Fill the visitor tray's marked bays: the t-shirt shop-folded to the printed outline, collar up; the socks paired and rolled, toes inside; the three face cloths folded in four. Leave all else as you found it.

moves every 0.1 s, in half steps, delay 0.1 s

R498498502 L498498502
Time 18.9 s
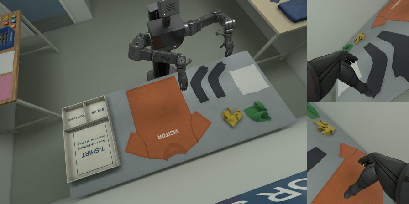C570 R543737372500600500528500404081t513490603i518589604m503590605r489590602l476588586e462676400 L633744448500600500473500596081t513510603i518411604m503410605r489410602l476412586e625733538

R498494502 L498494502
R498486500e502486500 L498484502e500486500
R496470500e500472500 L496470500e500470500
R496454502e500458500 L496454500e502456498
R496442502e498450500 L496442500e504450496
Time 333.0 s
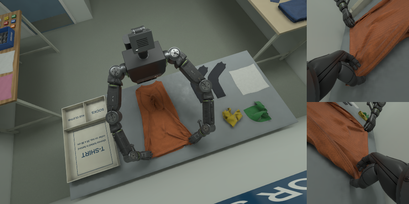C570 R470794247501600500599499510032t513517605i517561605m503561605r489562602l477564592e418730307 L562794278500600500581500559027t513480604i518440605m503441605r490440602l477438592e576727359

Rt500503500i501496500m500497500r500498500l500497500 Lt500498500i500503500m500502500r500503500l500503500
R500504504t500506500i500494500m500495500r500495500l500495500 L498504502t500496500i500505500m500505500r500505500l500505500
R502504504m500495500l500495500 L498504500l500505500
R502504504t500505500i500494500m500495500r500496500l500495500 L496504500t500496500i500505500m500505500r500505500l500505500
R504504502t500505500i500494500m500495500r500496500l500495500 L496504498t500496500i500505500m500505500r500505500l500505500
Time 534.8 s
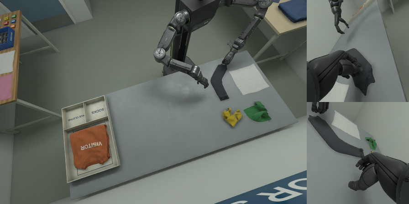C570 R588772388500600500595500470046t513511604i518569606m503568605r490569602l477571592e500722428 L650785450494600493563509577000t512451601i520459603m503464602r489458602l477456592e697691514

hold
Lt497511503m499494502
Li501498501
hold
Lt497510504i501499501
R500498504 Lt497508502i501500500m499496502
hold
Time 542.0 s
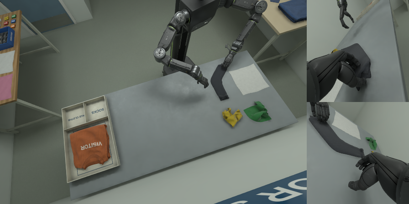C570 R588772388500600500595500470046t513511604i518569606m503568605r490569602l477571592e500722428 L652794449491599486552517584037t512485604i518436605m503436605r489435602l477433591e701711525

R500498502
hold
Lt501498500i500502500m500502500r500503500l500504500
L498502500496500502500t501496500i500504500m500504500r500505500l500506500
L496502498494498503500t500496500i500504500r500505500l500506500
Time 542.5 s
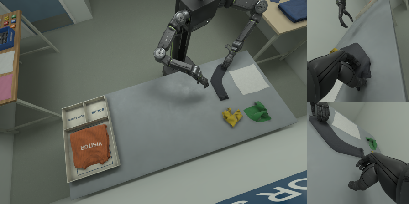C570 R588772388500600500595500470046t513511604i518569606m503568605r490569602l477571592e500722428 L652794449492599487552515584036t512485604i518437605m503437605r489436602l477435591e701710524

L496504496494498503500t500496500i500504500m500504500r500505500l500506500
L496504496492500505500t500496500i500504500m500504500r500505500l500505500
L496504496492500505500i500504500m500504500r500505500l500505500
L498504496492500505500t500496500i500504500m500504500r500505500l500505500
L498504496492500505500t500496500i500504500m500504500r500505500l500505500
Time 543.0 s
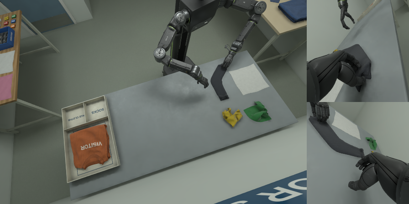C570 R588772388500600500595500470046t513511604i518569606m503568605r490569602l477571592e500722428 L651794448489598483552520583025t512481604i518443605m503443605r489444602l477444591e701713526

L498504496492500505500i500504500m500504500r500505500l500505500
L498504496492500505500t500497500i500504500m500504500r500505500l500505500
Lt500497500i500504500m500504500r500505500l500504500
L498504498492500505500t500497500i500504500m500504500r500505500l500505500
L498504498492500505500t500497500i500504500m500504500r500505500l500505500
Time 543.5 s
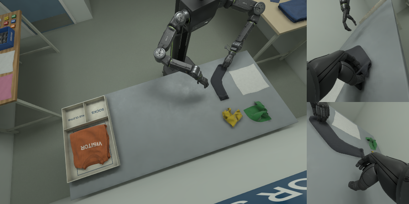C570 R588772388500600500595500470046t513511604i518569606m503568605r490569602l477571592e500722428 L651794447486597478551526582014t513476604i518449605m503449605r489452602l477451591e701716528

L498502500492500505500t500497500i500504500m500504500r500506500l500505500
L498502500494500503500t500498501i500505500m500504500r500506500l500505500
L498502500496500502500t500497501i500505500m500504500r500506500l501505500
Lt500497501i500505500m500505500
Lt500496500i500506499m500505500
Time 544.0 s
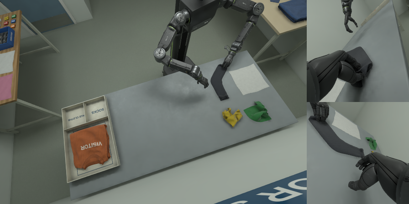C570 R588772388500600500595500470046t513511604i518569606m503568605r490569602l477571592e500722428 L650794446484595474550530581004t513471604i518455606m503454605r489460603l477459592e701719530

Lt500494500i500506499m500505500l500501500
Lt500493500i499506498m500506500
Lt501488496i499507497m500504498
L500504502t503471486i497517492m501510494
Lt507457473i496525486m502514491
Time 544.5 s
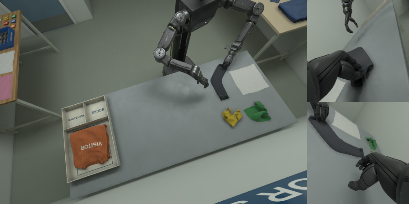C570 R588772388500600500595500470046t513511604i518569606m503568605r490569602l477571592e500722428 L650794446483595474550531581000t512470605i518456606m503457607r489461603l477460592e701719530

Lt507456470i496527485m502516491
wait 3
Li496528484
Lt507458471
hold
hold
L498494500502500498500
L496488500504500498500
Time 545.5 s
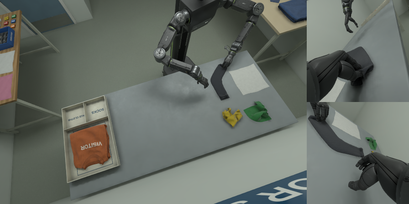C570 R588772388500600500595500470046t513511604i518569606m503568605r490569602l477571592e500722428 L650794446483595474550531581000t513467605i518456606m504458606r489461603l477460592e701719530

L496478496508500495500
L493470495511500493500
L491468491517500488500
L491468489523500486500
L489474487523500486500e485424431
